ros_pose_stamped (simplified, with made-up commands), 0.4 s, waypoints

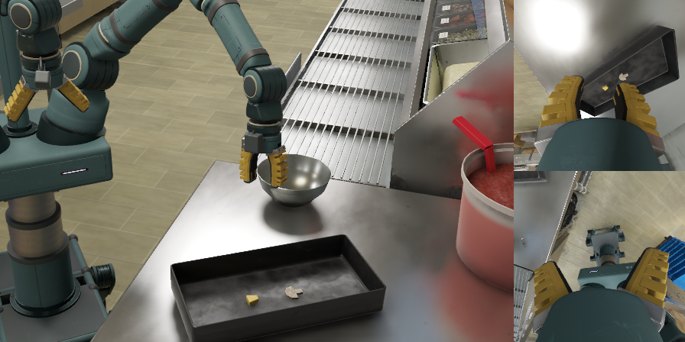R 464 12 342, 0 0 -100, 0 -100 0, 87. L 584 404 184, 18 -6 -98, 80 60 11, 44. Camera 1659 -149 885, -78 39 -49, 43 90 3
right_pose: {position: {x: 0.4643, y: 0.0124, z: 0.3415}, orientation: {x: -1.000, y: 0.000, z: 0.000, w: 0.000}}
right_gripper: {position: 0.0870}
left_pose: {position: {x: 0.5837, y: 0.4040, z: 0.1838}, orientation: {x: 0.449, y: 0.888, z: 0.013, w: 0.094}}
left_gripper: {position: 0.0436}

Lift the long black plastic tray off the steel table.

right_pose: {position: {x: 0.4645, y: 0.0125, z: 0.3414}, orientation: {x: -1.000, y: 0.000, z: 0.000, w: 0.000}}
left_pose: {position: {x: 0.6336, y: 0.3704, z: 0.1198}, orientation: {x: 0.648, y: 0.749, z: 0.021, w: 0.137}}
left_gripper: {position: 0.0422}
